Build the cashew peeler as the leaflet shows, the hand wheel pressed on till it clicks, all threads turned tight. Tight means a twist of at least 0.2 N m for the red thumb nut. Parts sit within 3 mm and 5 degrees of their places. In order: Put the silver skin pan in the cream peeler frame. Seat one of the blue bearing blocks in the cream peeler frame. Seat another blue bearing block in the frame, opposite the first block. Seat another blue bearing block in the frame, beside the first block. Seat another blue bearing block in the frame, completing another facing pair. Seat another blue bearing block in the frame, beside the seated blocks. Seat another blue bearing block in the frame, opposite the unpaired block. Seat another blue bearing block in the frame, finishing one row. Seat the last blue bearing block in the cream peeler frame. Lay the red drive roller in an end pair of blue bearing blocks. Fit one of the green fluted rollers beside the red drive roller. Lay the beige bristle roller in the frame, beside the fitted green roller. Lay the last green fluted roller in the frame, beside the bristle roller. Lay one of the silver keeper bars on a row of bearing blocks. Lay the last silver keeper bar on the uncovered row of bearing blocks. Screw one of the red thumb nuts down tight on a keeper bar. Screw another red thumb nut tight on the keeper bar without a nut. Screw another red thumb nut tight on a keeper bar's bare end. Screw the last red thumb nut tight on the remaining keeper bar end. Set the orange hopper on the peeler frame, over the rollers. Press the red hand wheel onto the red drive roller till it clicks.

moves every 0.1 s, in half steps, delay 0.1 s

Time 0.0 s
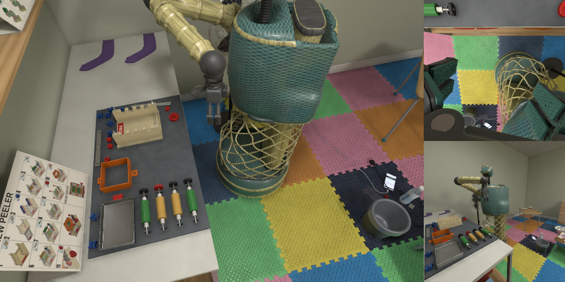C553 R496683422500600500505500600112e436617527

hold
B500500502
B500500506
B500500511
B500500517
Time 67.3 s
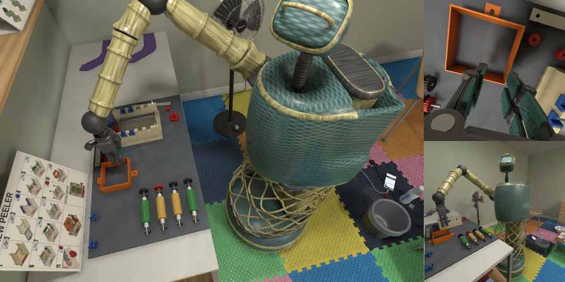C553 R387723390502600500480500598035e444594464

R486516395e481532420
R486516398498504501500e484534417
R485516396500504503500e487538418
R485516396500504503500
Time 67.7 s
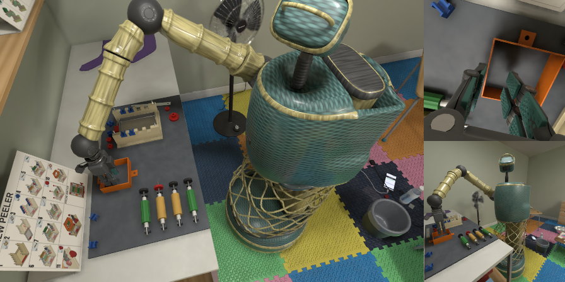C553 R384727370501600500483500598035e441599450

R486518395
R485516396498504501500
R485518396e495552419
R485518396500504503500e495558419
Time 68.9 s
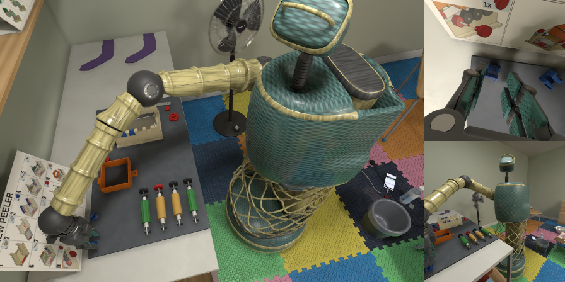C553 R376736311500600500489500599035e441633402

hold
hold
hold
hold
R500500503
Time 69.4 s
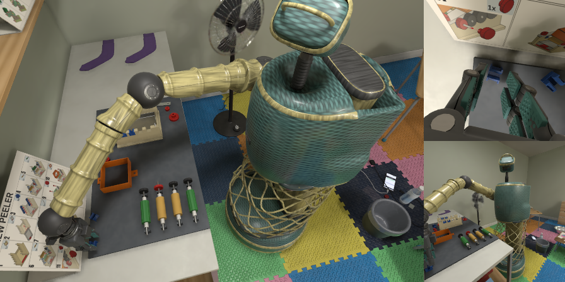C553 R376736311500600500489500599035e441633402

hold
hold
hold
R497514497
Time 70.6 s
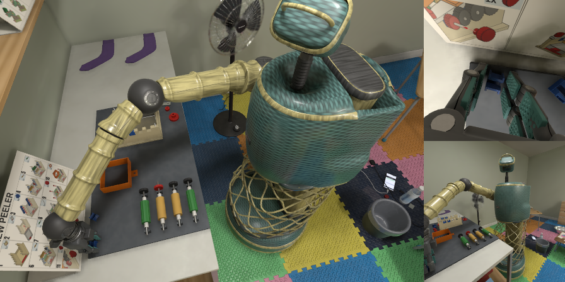C553 R376743310500600500489500599035e440638401

hold
hold
hold
R501494502
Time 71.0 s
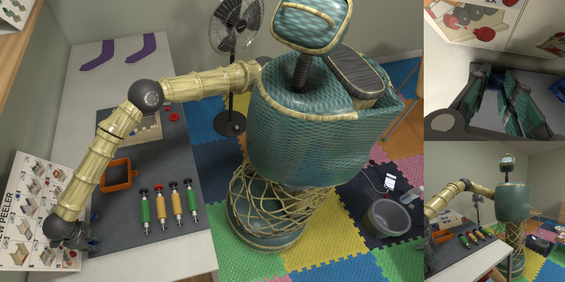C553 R376743310500600500489500599023e440638400

R502476509
R503456523
R506450555
R509458583499498498500
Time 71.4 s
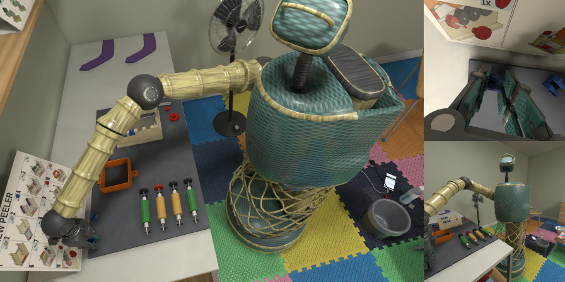C553 R376737314499600500489500599023e440629406

R510470600499496498500e489426587
R512478606e491434590
R514482608502498499500e496440586
R515484609e500446585
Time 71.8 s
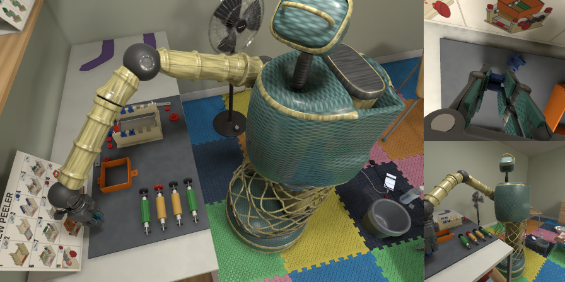C553 R378732333499600499487501599023e439616421

R512484609502496499500
R512484609
R512484609502498499500
R514484608502498499500e508462589
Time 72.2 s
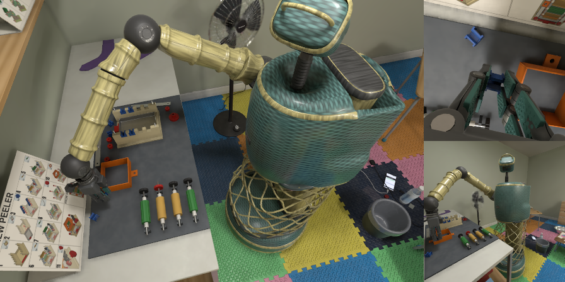C553 R380728357499600499485500599023e440604439

R512484609502498499500
R512484609500496497500
R514484608
R512484609502498499500e520474587
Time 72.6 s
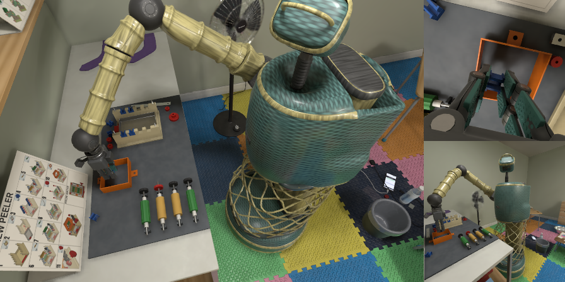C553 R383725381499600499483501599023e443596459

R512484609e521478589
R512484609502498499500e524480586
R512484606502496499500e529480585
R512484606e530484584
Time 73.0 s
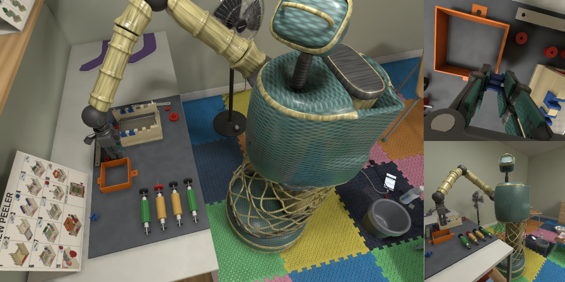C553 R385721405500600499482501598023e448590479

R511484608503498500500e533486587
R511484608503496500500
R512484609
R512484606502498499500e543496587
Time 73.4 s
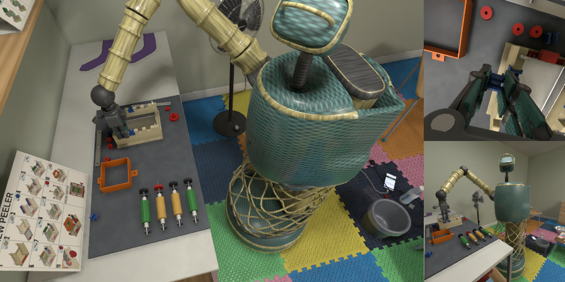C553 R388717432499600500479500598023e457586503

R512484606500498500500
R512486609502496499500
R511486608e546504581
R510488603502498499500e546510578
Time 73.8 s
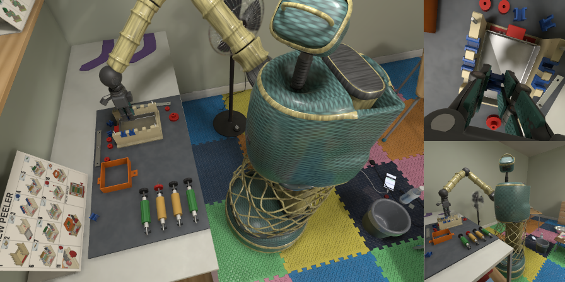C553 R390714453499600499477500597023e465587517

R511502595e539512566
R508516579503498500500e526516551
R504528549503498500500e509514526
R502532522
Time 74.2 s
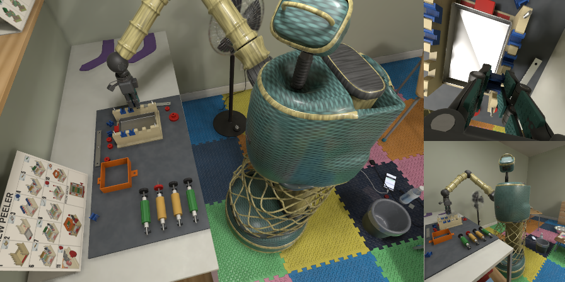C553 R392715475500600500475500597023e474591534

R499520506
R500506500
hold
hold
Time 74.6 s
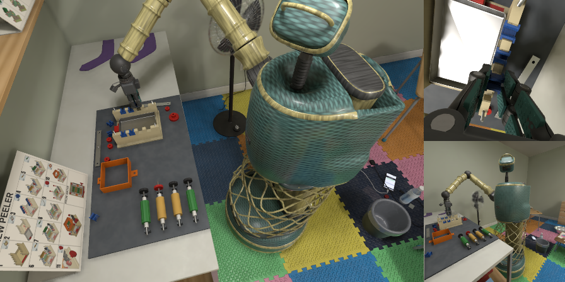C553 R392719477500600500475500597023e472591534

hold
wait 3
R500498497
hold
hold
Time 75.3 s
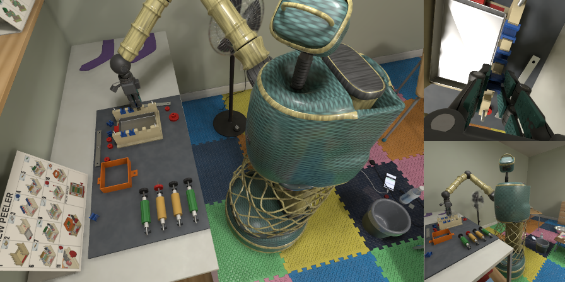C553 R393719477500600500475500597023e472591534

hold
R501500502
R503504503499500498500
R504506502497502497500
R503506500
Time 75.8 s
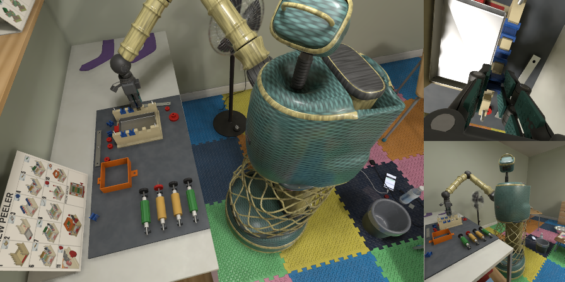C553 R393720477501600500475500597023e472592534

R500506500500500500500
R499508498
R500510497
R502510499
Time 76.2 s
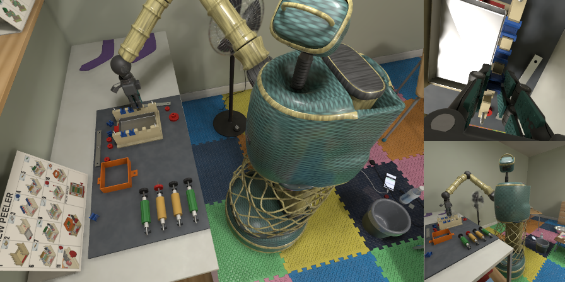C553 R393721477501600499476501597023e472593534

R500510500
R500510500
R502510499
R502510499
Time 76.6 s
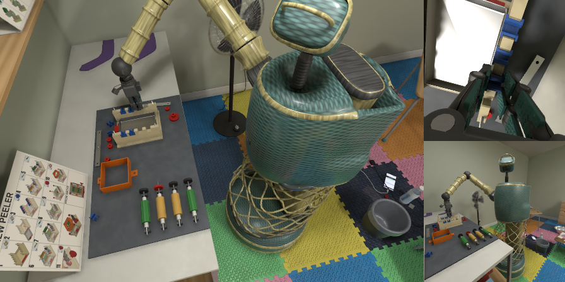C553 R393724477501600499476501597023e470593534

R500508500
R500508500
R502508499e497508505
R502508499
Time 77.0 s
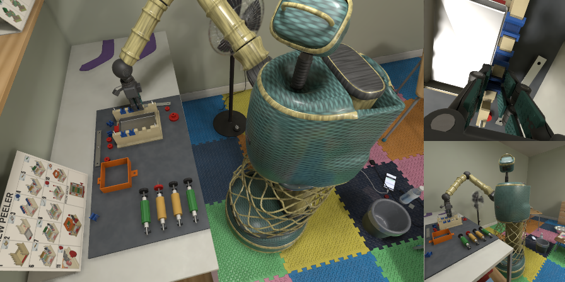C553 R393726477501600499476501597023e469594533

hold
R502500499
hold
R500500500
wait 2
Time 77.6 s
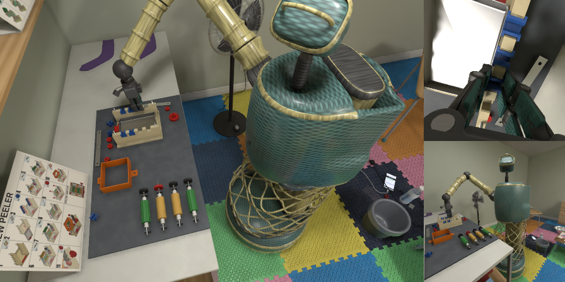C553 R393727477501600499476501597023e469595534

hold
R499500498500500500512
hold
hold
R502498499
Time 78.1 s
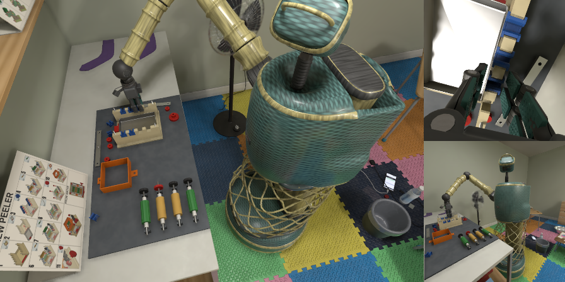C553 R393727477501600499476501597035e469595534

R502496499
R502478499
R500456497
R498434481500504500500
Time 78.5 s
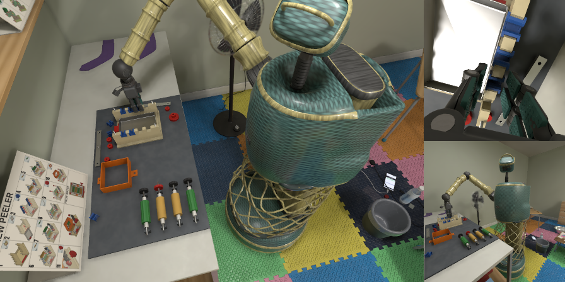C553 R393725477501600499476501597035e470594534

R494424458500508500500e515468480
R487442431500510500500e493472457
R484472407500512500500e470476432
R482498396502512499500e456484417
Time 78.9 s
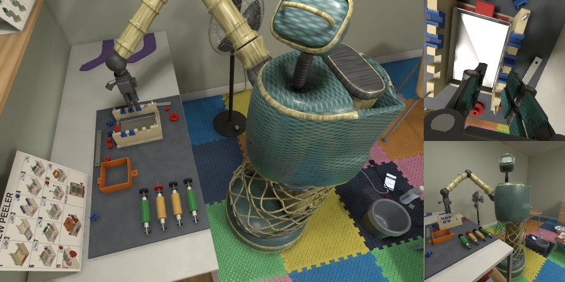C553 R392711469500600499481501598035e472588529

R481508394500512500500e453492414
R482510396500512500500e453496414
R483512395500512500500e456498415
R481514394498512501500e459502412
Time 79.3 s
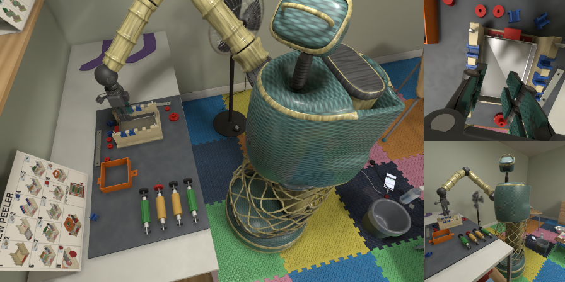C553 R387712443501600500491500600035e460585505

R481514394498512501500e463504414
R482510396498512501500e466508414
R482512396498512501500e467510413
R482514396498512501500e469514412
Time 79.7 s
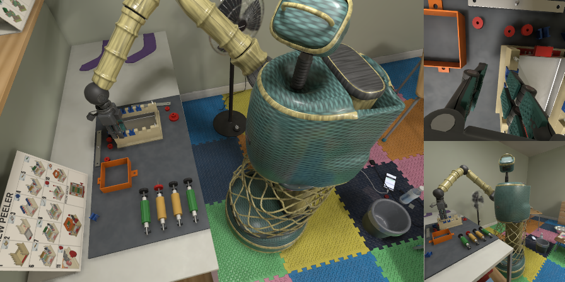C553 R384714422501600500499500600035e454586490

R481512394498512501500e472516412
R482512396501512502500e475520412
R481512394501512502500e476524414
R481512394498512501500
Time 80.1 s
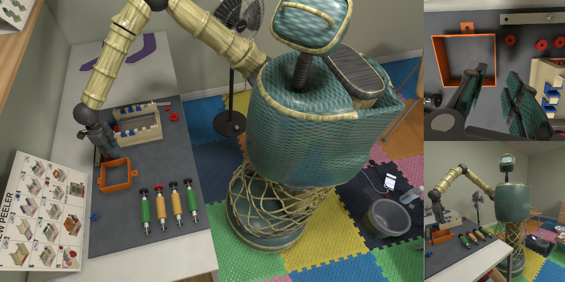C553 R380717399501600500509500600035e448589469

R482512396498512501500
R483512397498512501500
R482512396498512501500e487536418
R481514394498512501500e487542418
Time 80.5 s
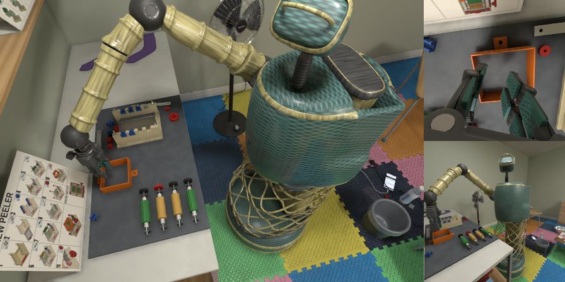C553 R376721373501600500519500598035e443598445

R480514397500512503500e490544415
R480516397500512503500
R483522400500512500500
R486536416500510500500
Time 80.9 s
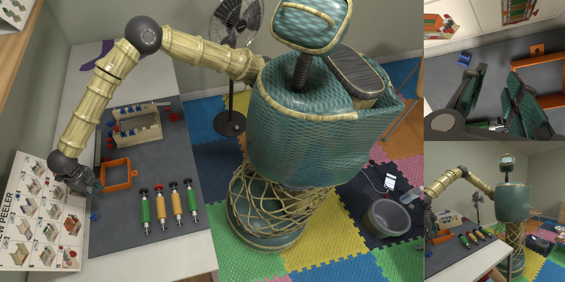C553 R372723353500600500527500596035e441606431

R488548438498510501500
R492548462498508501500
R496542483500504503500
R499528496500502503500e493516498
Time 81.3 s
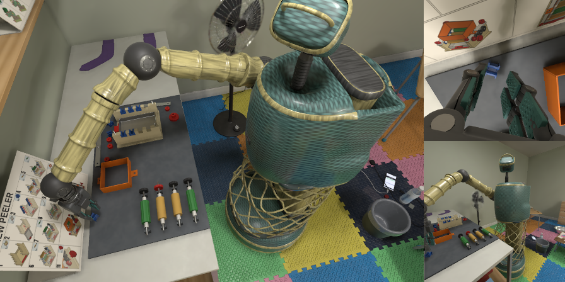C553 R370733338501600500534499594035e440618417

Re494506505
R500500503
hold
hold
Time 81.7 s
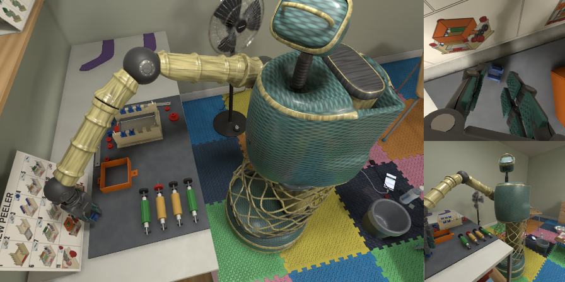C553 R370736337500600500535500594035e439620417

hold
hold
R500500503
hold
hold
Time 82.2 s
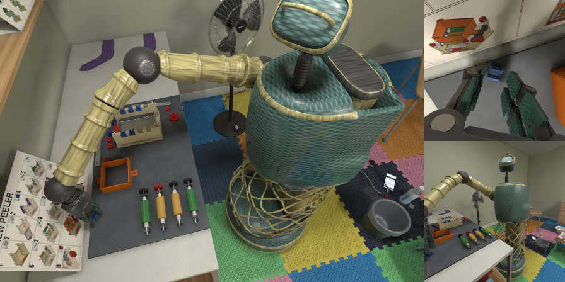C553 R370736337500600500535500594035e439620417

hold
R502510499
R500522497
R499528498
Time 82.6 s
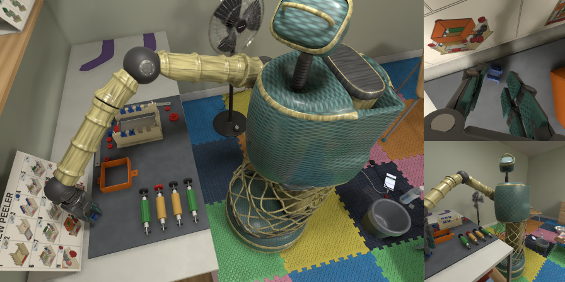C553 R370737337500600500535500594035e439620417

R499524498
R500512500
hold
hold
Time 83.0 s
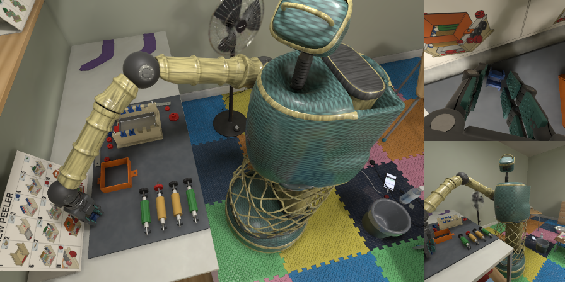C553 R369742337500600500535500594035e438623415

hold
R500500500500500500477
hold
hold
hold
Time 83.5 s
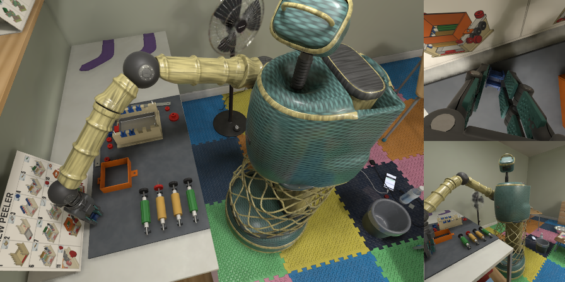C553 R369742337500600500535500594023e438623416

hold
hold
R501486502
R504464505500498500500
R508446519500494500500
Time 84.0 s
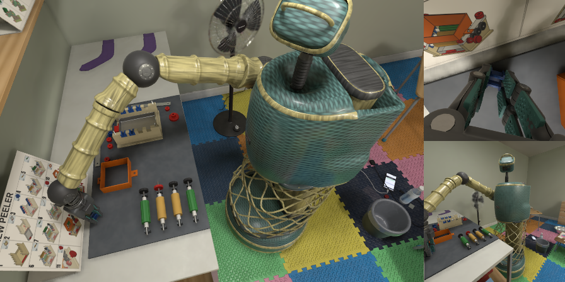C553 R370740338500600500534500594023e438623416

R516440544500490500500
R523448569499486498500
R529462585499484498500e508438582
R532474593502484499500e507444585
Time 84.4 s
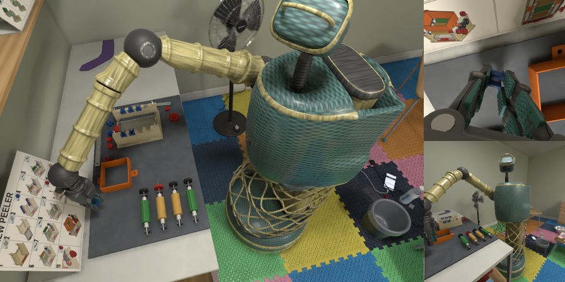C553 R373729349499600499526501596023e441610425

R533480594502484499500
R535482596502484499500
R535484596502484499500
R533484597500484497500e516462585
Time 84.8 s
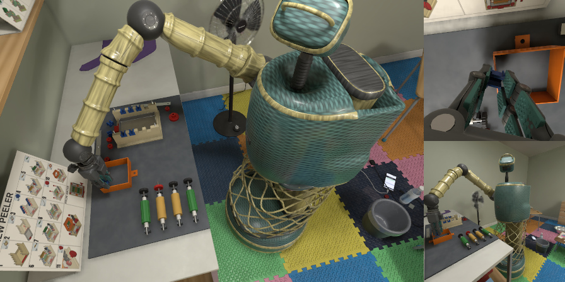C553 R380724370499600500514500599023e444598443

R533484597500484497500e515468588
R533484597502486499500e520468587
R535484596502486499500
R533484594502484499500
